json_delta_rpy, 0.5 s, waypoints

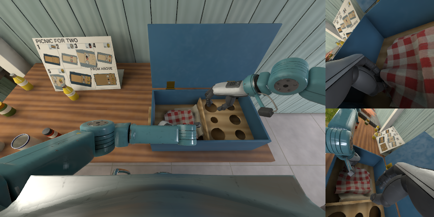R 386 -204 222, 0 0 -100, 58 82 0, 24, tips 15 27 124, 21 67 126, 4 66 125. L 346 -18 22, -3 -2 -100, -68 -73 3, 6, tips 15 -36 123, 21 -56 124, 4 -58 124. Base. Head 0 57. Camera 113 0 628, 54 0 -84, 0 -100 0

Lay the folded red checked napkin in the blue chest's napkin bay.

{"right": {"position": {"x": 0.0, "y": -0.1, "z": 0.4}, "thumb": {"thumb_x": -0.3, "thumb_y": -0.5, "thumb_z": 0.4}, "middle": {"middle_x": 0.3, "middle_y": 0.8, "middle_z": -0.3}}, "left": {"position": {"x": 0.7, "y": -0.4, "z": 8.4}, "rotation": {"roll": 0.9, "pitch": -1.2, "yaw": 0.1}, "grip": 0.23, "thumb": {"thumb_x": -0.1, "thumb_y": 8.4, "thumb_z": 1.3}, "index": {"index_x": 0.1, "index_y": -9.8, "index_z": 1.5}, "middle": {"middle_x": 0.0, "middle_y": -7.9, "middle_z": 1.2}}, "base": {"forward": 0.0, "left": 0.1, "turn_left": 0.0}, "head": {"pan": -0.1, "tilt": -0.2}}
